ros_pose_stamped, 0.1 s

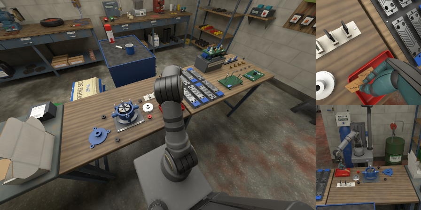R 444 -148 104, -11 70 -70, 11 -69 -71, 0, tips 13 32 105, 14 46 106, 5 37 55. Base. Camera 8 124 660, 56 -28 -78, -45 -89 0
pose: {position: {x: 0.4435, y: -0.1481, z: 0.1035}, orientation: {x: -0.920, y: -0.074, z: 0.030, w: 0.384}}
gripper: {position: 0.0000}
thumb: {thumb_x: 0.0126, thumb_y: 0.0323, thumb_z: 0.1049}
index: {index_x: 0.0135, index_y: 0.0459, index_z: 0.1058}
middle: {middle_x: 0.0052, middle_y: 0.0368, middle_z: 0.0552}
base: {forward: 0.0000, left: 0.0000, turn_left: 0.000}

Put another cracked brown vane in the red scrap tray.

pose: {position: {x: 0.4019, y: -0.1834, z: 0.0857}, orientation: {x: -0.895, y: -0.006, z: 0.002, w: 0.446}}
thumb: {thumb_x: 0.0136, thumb_y: 0.0378, thumb_z: 0.1035}
index: {index_x: 0.0144, index_y: 0.0398, index_z: 0.1041}
middle: {middle_x: 0.0055, middle_y: 0.0368, middle_z: 0.0567}
base: {forward: -0.0001, left: -0.0001, turn_left: 0.000}
